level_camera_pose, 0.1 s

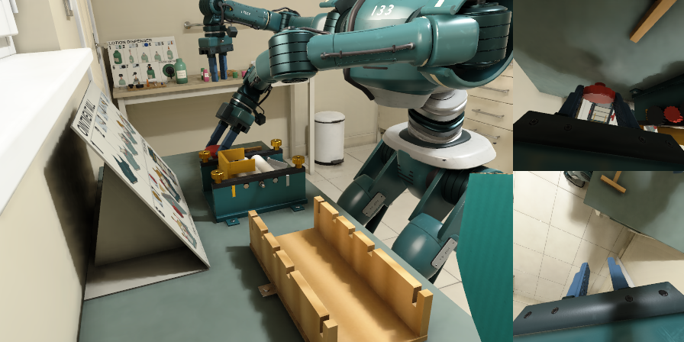R -128 184 1232, 1 100 -1, -56 -1 -83, 34. L -125 324 941, -56 76 -31, 49 1 -87, 53. Base. Camera 384, -2 38 92, 100 6 0
R468546558501600499444499417034 L469581485444576469549501413053 B500500500

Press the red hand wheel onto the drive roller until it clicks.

L473571480445580476554512417043
